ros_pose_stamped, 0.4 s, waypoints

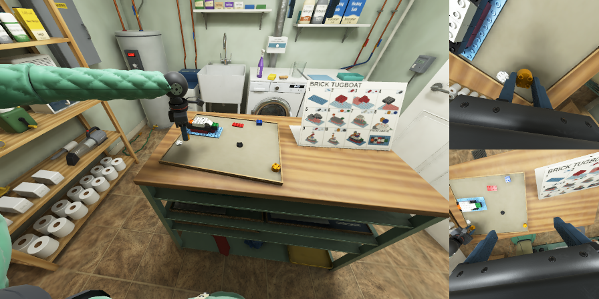R 788 -208 487, 0 0 -100, 0 -100 0, 110. L 666 220 91, -1 0 -100, -95 -32 1, 30. Camera 147 7 470, 75 6 -65, 8 -100 0
right_pose: {position: {x: 0.7882, y: -0.2077, z: 0.4870}, orientation: {x: 1.000, y: 0.000, z: -0.001, w: 0.001}}
right_gripper: {position: 0.1100}
left_pose: {position: {x: 0.6662, y: 0.2203, z: 0.0910}, orientation: {x: 0.813, y: -0.583, z: -0.002, w: 0.002}}
left_gripper: {position: 0.0299}

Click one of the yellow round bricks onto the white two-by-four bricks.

right_pose: {position: {x: 0.7874, y: -0.2074, z: 0.4876}, orientation: {x: 1.000, y: 0.000, z: -0.001, w: 0.001}}
left_pose: {position: {x: 0.7628, y: 0.2113, z: 0.1165}, orientation: {x: 0.721, y: -0.693, z: 0.000, w: 0.000}}
left_gripper: {position: 0.0014}
